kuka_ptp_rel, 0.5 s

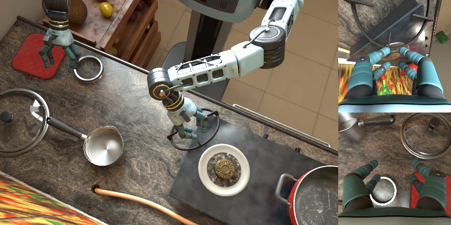R joints 38 87 -35 112 80 -55 104, 535 -386 141, 61 14 -78, 21 -98 0, 66, tips 18 -42 131, 19 41 131, -19 41 131, -19 -41 131. L joints 110 3 -115 62 90 -107 14, 565 138 182, 10 62 -77, -82 49 28, 17, tips 19 17 131, 19 -17 131, -19 -17 131, -19 17 131. Torso joints 642. Camera 832 128 1041, -31 -10 -94, -41 91 4

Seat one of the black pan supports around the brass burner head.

R: GRIP(66.0)
L: PTP_REL {A1 -1.11, A2 -1.68, A3 -0.06, A4 0.94, A5 -2.01, A6 1.26, A7 -4.22}
L: GRIP(17.0)
